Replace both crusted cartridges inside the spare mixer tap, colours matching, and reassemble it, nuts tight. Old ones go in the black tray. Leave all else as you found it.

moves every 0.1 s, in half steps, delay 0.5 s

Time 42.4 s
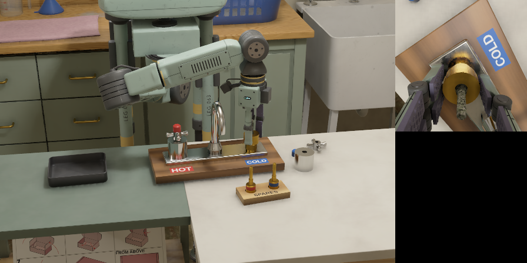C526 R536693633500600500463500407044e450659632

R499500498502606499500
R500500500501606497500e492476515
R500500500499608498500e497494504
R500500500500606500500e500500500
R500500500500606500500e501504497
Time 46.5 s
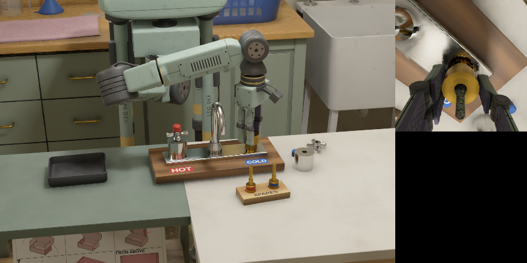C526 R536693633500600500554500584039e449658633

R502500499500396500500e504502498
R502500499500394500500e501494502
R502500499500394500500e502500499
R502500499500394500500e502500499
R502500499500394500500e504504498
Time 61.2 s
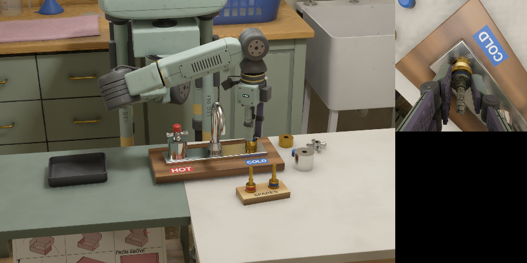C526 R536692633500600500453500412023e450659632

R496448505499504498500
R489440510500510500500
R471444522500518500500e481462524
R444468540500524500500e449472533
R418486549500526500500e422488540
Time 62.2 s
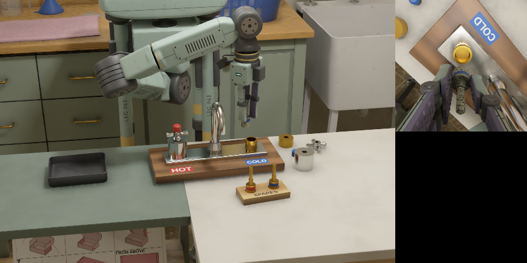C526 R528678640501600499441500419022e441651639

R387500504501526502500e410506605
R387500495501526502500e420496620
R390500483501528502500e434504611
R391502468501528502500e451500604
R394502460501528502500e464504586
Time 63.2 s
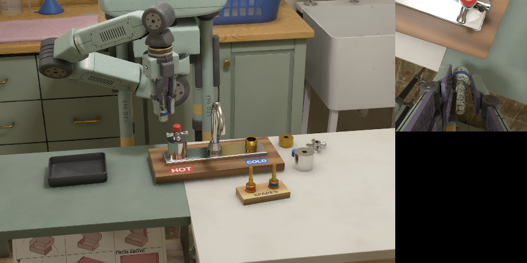C526 R474678645501600500411501454022e400653682

R396502452499528503500e492512511
R398506451498528501500e495508507
R404518453498528501500e503490514
R407536456499528503500e502490517
R423550464499528503500e497504511
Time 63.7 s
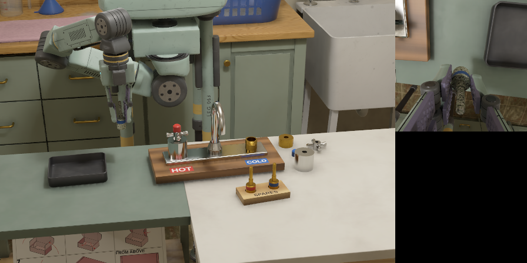C526 R447677633501600500402501478022e396654698

R454558477498526501500
R478552489498522501500
R495528496498512501500
R501506497500504500500
hold
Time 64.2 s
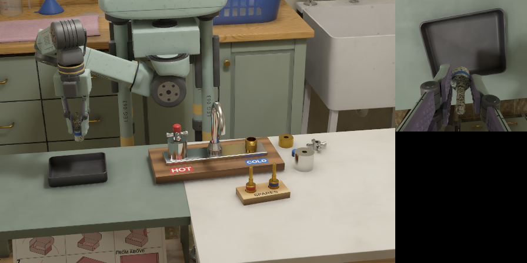C526 R421681622500600501400500503022e395654701

hold
R496518502
R493536504
R493548504
R498544501
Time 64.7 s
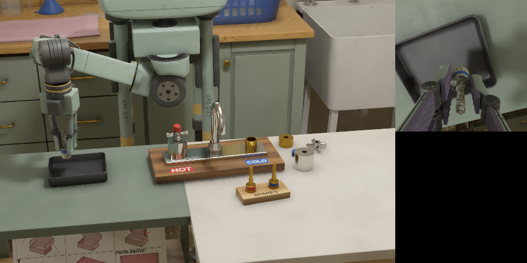C526 R414691619500600500402500518022e394657703

R500534500
R500522500
hold
hold
R500502500500500500515
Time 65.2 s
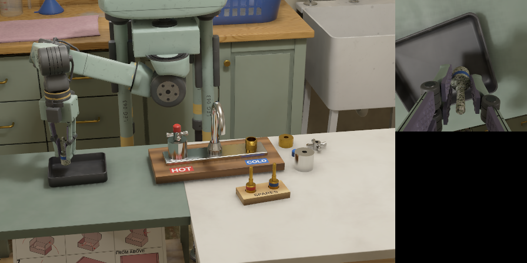C526 R413698619500600500402500518022e392662704

hold
hold
R500500500
R500498500
R500486500
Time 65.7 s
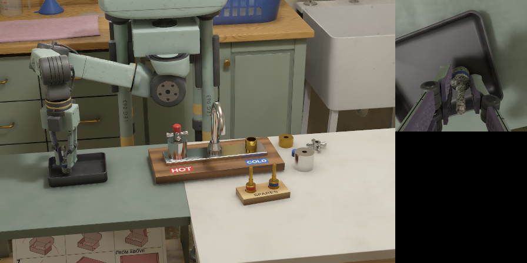C526 R413702619500600500402500518022e392663704

R500468500
R500440500
R504420500
R521416493e522448482
R542428485
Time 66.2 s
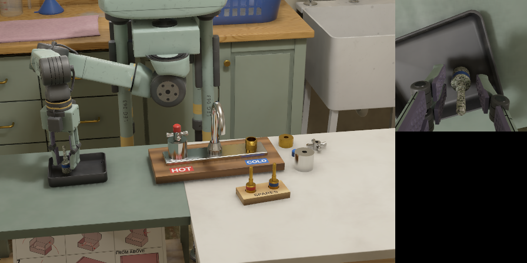C526 R413702620500600500402500518037e392664704

R570452475e520472451
R593478467e520486438
R603494465e520496431
R608498464e526494428
R607500463
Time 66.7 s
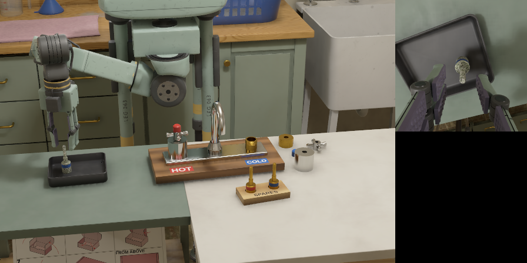C526 R415686619500600500402500518037e395655702

R605502464
R607500463
R603500465
R603500465
R606500465e557480437
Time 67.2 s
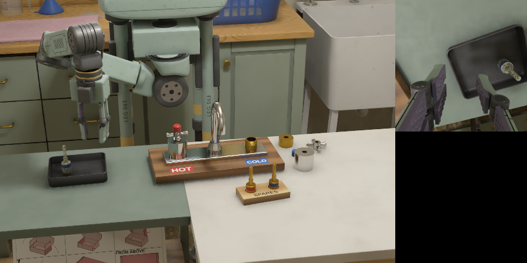C526 R438679611500600500402500518037e400651686

R608500464e563480438
R607500467e564488437
R605500473e562512429
R608500478e566516432
R607500485
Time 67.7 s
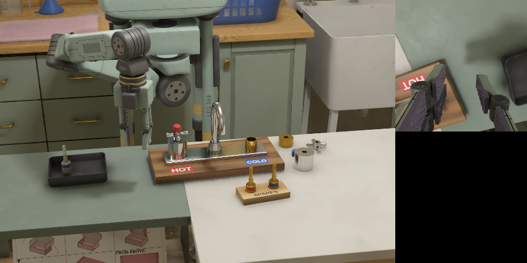C526 R465680601500600501402500518037e412646668

R610500490
R610500495
R613500496
R611500497
R611500497
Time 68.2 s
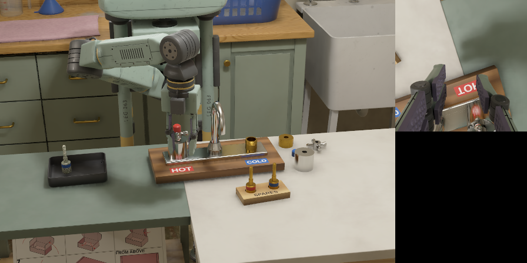C526 R493680593500600501402500518037e429645650

R609502498
R602506497
R578518498
R551528498
R520522499
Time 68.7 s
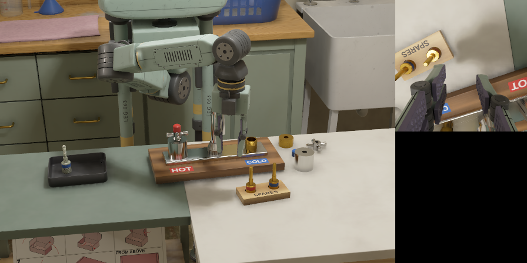C526 R523680591500600501402499518037e451644639

hold
hold
hold
R503522501
R504544500e489510497
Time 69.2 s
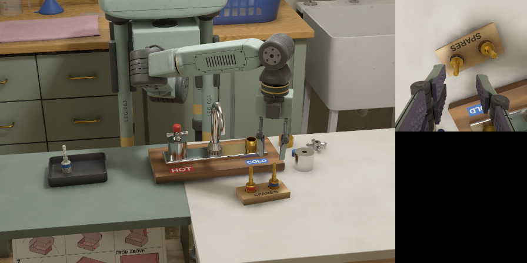C526 R545683590499600501402499518037e470646633

R502566499
R500572500
R500558500
R500538500
R500516500
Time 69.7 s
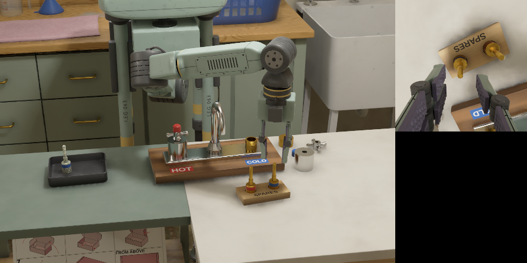C526 R546685590500600500402500518037e470647633

R500506500
R500500500
hold
R500498500500500500474
hold
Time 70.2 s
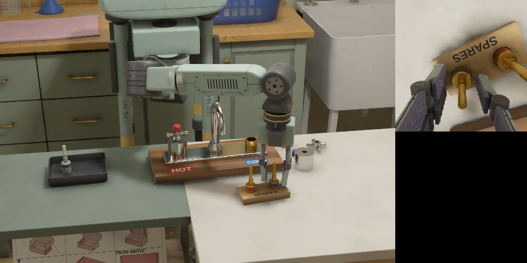C526 R547700590500600500402500518037e467652631

hold
R498500501
hold
hold
hold
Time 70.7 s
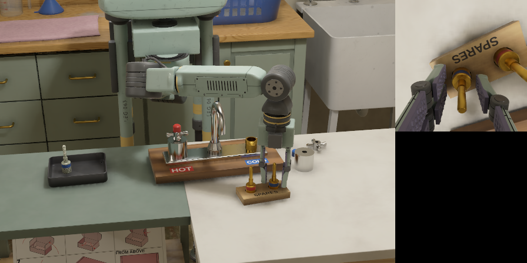C526 R547701590500600500402500518034e467652630

hold
R500498500
R500486500
R501468502
R501444502
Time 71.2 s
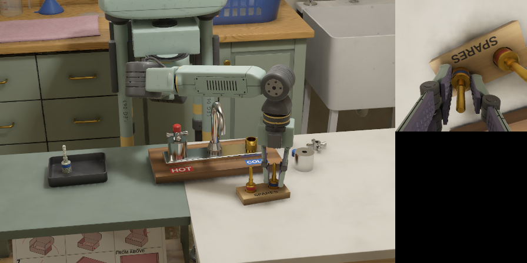C526 R546701591500600500402500518023e466652630

R501426502
R500422504500492500500
R497426513498482501500
R492444531500474500500
R487460549500468500500
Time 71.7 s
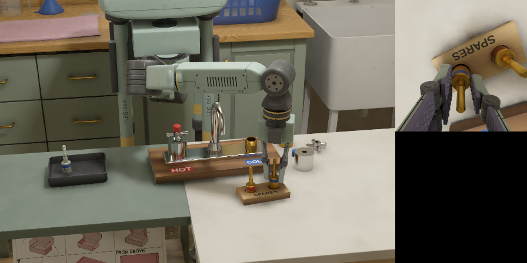C526 R546697591500600500402500518022e467651631

R482480561500466500500
R482490566500464500500
R483496567501464502500
R483500567503464501500
R483502567503464501500
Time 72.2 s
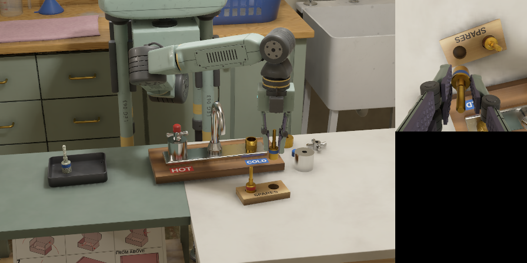C526 R545678597500600500400500501022e467643635

R481502568503464501500e468500508
R483502567503466501500
R483506567502466499500
R485518562500464500500
R486530555501464502500
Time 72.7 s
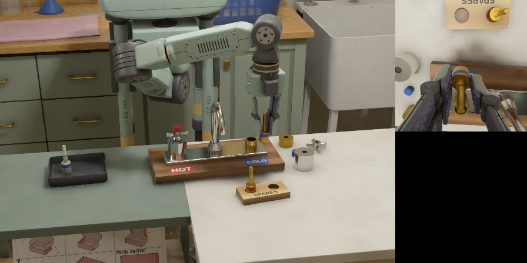C526 R541677613500600499404500472022e459643637

R491536539503468501500
R495536521503472501500
R498522505500484500500
R501508502500494500500
hold
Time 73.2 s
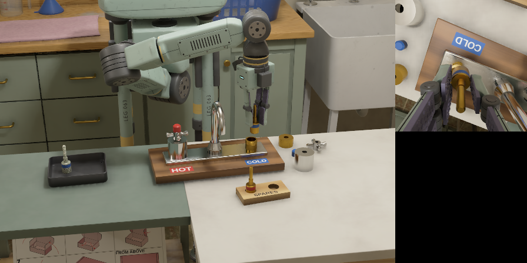C526 R537679629500600499418500443022e451645638

hold
R501504497
R502506495
R501510497
R500512500
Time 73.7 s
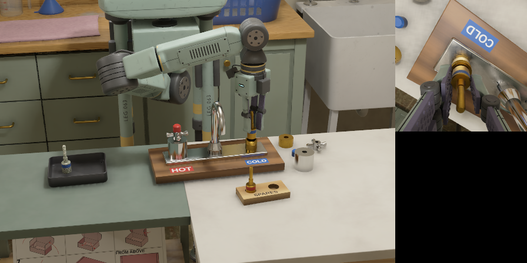C526 R536685634500600500428500431022e449650636

R500518500
R500526500
R502534499
R504540495
R505544493
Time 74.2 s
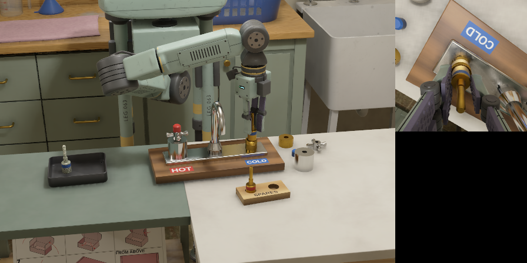C526 R536686633500600500428500431022e449651636

R507546492
R507540492
R505526493
R506512495
R506504495
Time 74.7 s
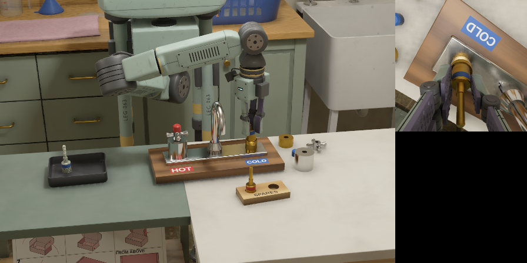C526 R535689634499600500428500431023e449651635

R506502495499500498500e497494504
hold
hold
R502500499500500500500
hold
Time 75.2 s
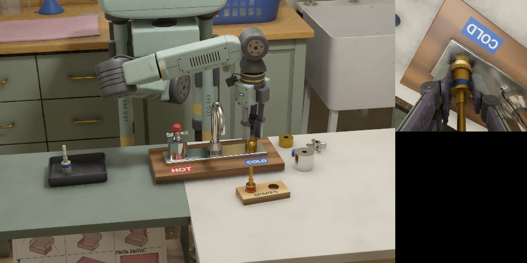C526 R535692634499600500428500430022e449653635

hold
hold
R500500500500500500500
hold
hold
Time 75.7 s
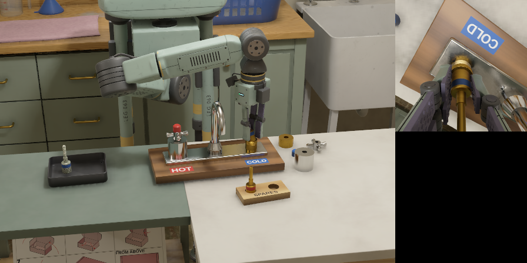C526 R535692634499600501428500430022e448652635

hold
R500500500500500500530
hold
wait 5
R502490499499500498500
R504476495498500496500
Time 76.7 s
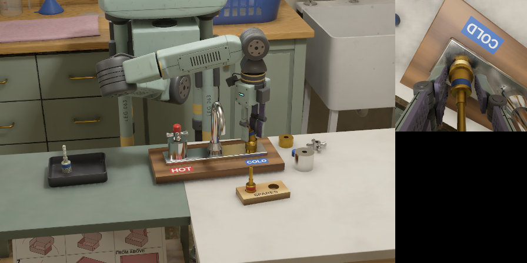C526 R535692634499600501428500430038e449652635

R504450495
R502424499
R514420511
R533436528500498500500
R557468549
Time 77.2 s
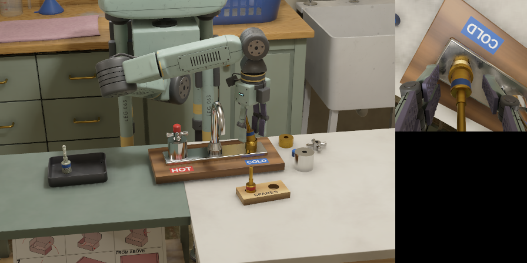C526 R536691634499600501428500430053e448652635

R577494566e579484491
R583524569e585504481
R580548567500498500500e578512482
R563572553
R545592540
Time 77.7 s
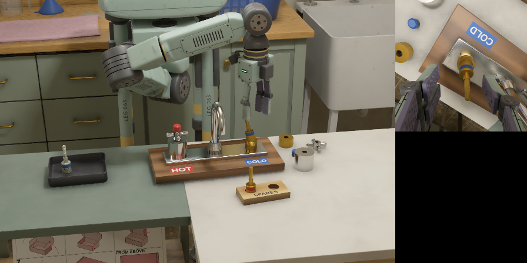C526 R539675635500600500428500430052e454645637

R528596524
R513582511501498497500
R504550503
R500522500
R500506500500500500500
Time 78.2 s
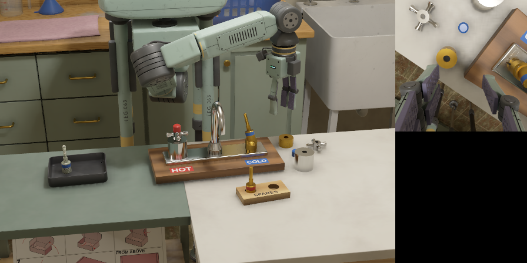C526 R558682652499600500429499429052e473644634

hold
hold
R499512498
R500532500
R500542500
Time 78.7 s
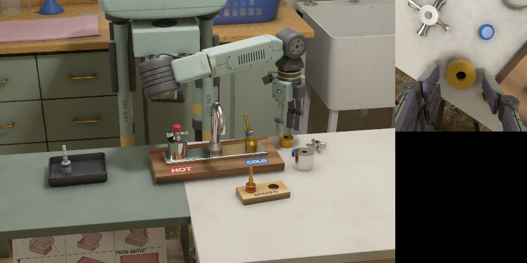C526 R562699655500600500430500429053e476650630

R498538501
R500524500
hold
R500502500
hold
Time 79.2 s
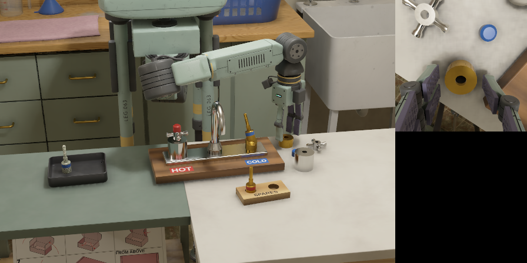C526 R562703655500600500430500429052e476652630

R500500500500500500477
R500500500
hold
hold
hold
hold
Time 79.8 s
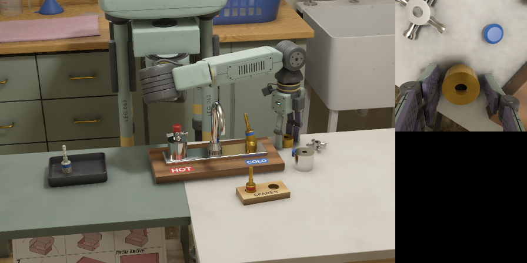C526 R562707655500600500430500429052e476654629

hold
hold
hold
R500488500
R500470500
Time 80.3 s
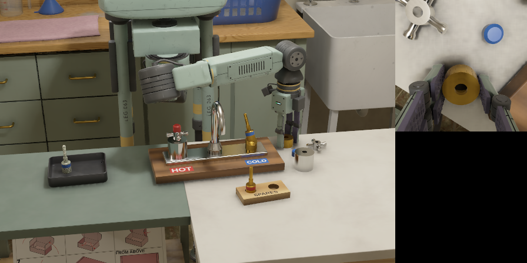C526 R562707655500600500430500429039e476654629

R497442499e497472513
R497416499e498460519
R492404493e494460519
R484402486500498500500e489466517
R468410474e476474515
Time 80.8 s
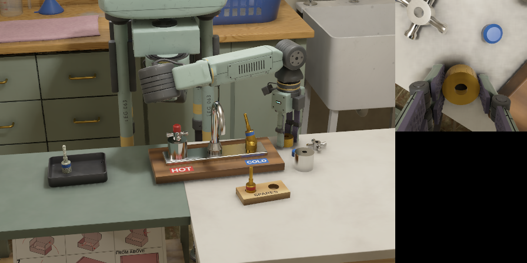C526 R562706655500600500430500429039e476654629

R453418461e462482513
R439440448e448494509
R428460440501498502500e439506504
R425482438
R424498436
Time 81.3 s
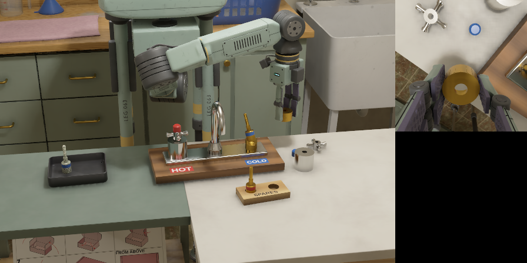C526 R560683653501600500431500428039e475645633

R443512451
R466524470
R487522489498498501500
R496512497
hold
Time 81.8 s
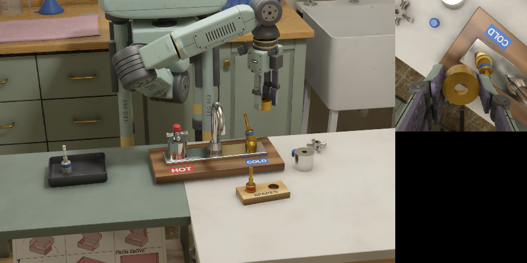C526 R542672639501600500431501427039e461645635

hold
R500502500
R500514500
R500528500
R500544500
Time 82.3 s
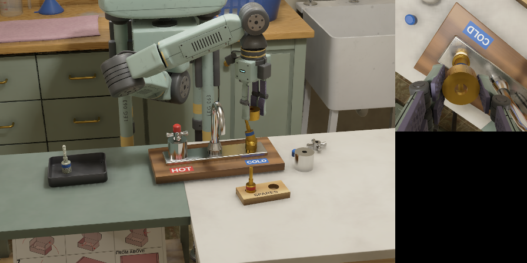C526 R536676633500600500432500427039e453650634

R498554501
R498550501
R500538500
R500526500
hold
hold
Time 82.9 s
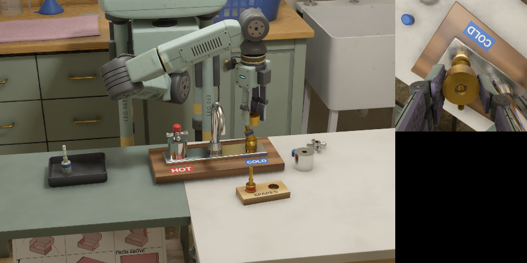C526 R536681633500600500432500427039e452653634

R503520496
R503526496
R503536496
R504542498
R502536499
R502528499500508500500e492502502
